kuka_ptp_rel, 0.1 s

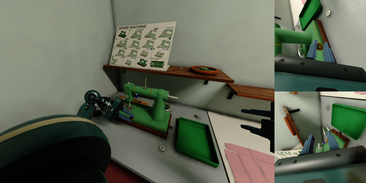R joints 66 29 -45 128 45 -87 -49, 475 -32 1065, 72 48 -50, -41 -29 -86, 37. L joints -13 33 50 132 -88 98 -109, 328 339 928, 56 -58 -59, -58 24 -78, 19. Torso joints 310. Base. Head 44 27. Camera 95 64 1267, 64 62 -46, 70 -72 0

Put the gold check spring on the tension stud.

L: PTP_REL {A1 0.16, A2 -0.47, A3 2.57, A4 -1.40, A5 0.76, A6 0.07, A7 -4.88}
L: GRIP(10.0)
